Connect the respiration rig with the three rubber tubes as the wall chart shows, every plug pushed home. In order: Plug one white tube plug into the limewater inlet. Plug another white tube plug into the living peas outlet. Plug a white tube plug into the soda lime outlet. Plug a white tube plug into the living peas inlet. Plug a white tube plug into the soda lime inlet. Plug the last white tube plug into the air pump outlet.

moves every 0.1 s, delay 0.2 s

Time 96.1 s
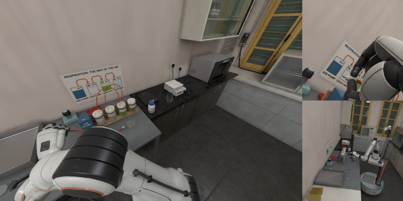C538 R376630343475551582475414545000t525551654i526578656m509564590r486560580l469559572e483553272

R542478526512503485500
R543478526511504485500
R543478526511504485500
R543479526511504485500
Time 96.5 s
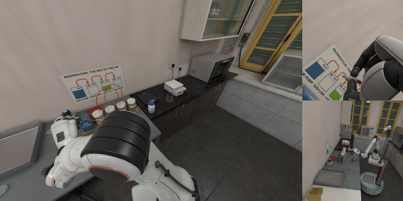C538 R394619354486539591457415530000t525551654i526578656m509564590r486560580l469559572e495546275

R540480525510505486500
R537481526510506486500
R531484526509506484500
R522490525506506483500
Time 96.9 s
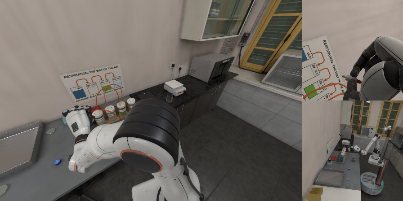C538 R410611364497527596442421521000t525551654i526578656m509564590r486560580l469559572e505542276

R510496522503506483500
R498501520500505483500
R486507518498504482500
R476512515495503482500
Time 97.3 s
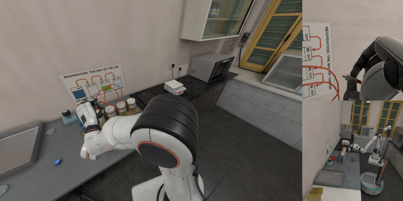C538 R420606376513517598423439520000t525551654i526578656m509564590r486560580l469559572e510541278

R470516513493501483500
R466517512493498483500
R467518511493496483500
R469517510493495485500
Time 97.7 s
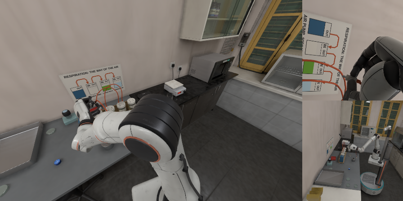C538 R411611383522518596412461527000t525551654i526578656m509564590r486560580l469559572e504543280

R471515509494495487500
R476512508495495489500
R482509505496494492500
R487506503497495495500
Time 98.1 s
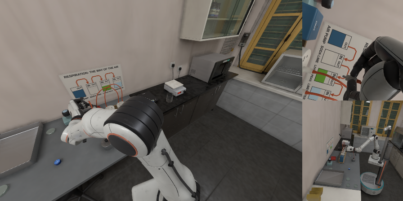C538 R397620389523521595404488526000t525551654i526578656m509564590r486560580l469559572e494548285

R492503501498497497500
hold
R500499499t503519490i503484491m500500499r500501499
Rt502514492i502488494m500501498r500502498l500501499
